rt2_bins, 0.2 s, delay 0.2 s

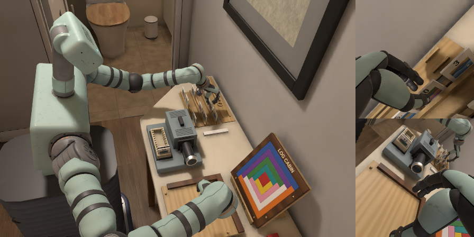R 443 -350 172, 0 0 -100, 18 98 0, 68, tips 13 -1 104, 18 80 105, 4 79 105. L 689 203 61, 0 0 -100, -100 1 0, 15, tips 13 -25 105, 18 -53 106, 4 -53 106. Base. Camera 206 -782 1013, 22 67 -71, 96 -26 5

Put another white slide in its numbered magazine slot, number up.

0 128 128 128 128 128 128 38 128 128 128 128 128 128 128 128 128 128 128 128 128 128 128 255 128 126 128 128 131 128 128 131 128 128 128 128
